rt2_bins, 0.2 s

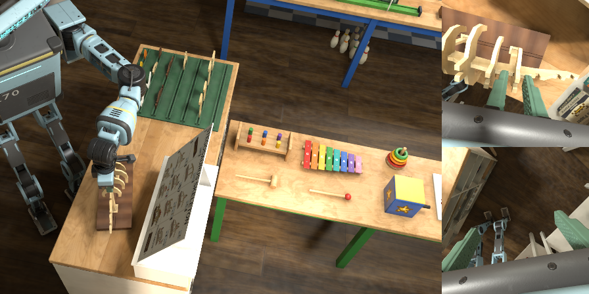R 433 -345 374, 0 0 -100, 0 -100 0, 110. L 582 81 195, 0 1 -100, 85 -53 -1, 22. Base. Camera 1369 -210 1567, -41 42 -81, 61 79 9

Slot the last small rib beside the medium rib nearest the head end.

0 128 128 128 128 128 128 0 128 128 138 128 128 128 203 128 128 128
